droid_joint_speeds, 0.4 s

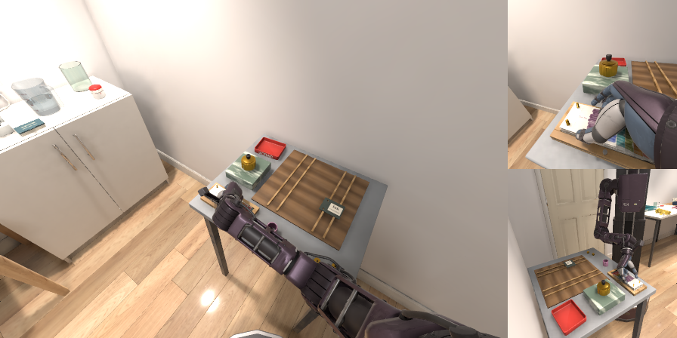R joints 25 7 -45 90 -19 -67 110, 570 19 817, 49 48 -73, 70 -71 1, 34, tips 13 8 104, 12 71 105, 5 37 61, -8 34 53, -18 33 48. Torso joints 666. Base. Head -10 47. Camera 130 -15 1388, 68 -12 -73, -17 -99 0

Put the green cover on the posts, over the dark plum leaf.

[0.01, 0.02, -0.01, 0.04, 0.03, -0.04, -0.01, 0.53, 0.000, 0.000, 0.000, 0.000, 0.000, 0.000, 0.000, 0.000, 0.000, 0.000, 0.001, 0.002, -0.001, 0.000, 0.003, 0.000, 0.000, 0.000, 0.000, 0.00, 0.00]
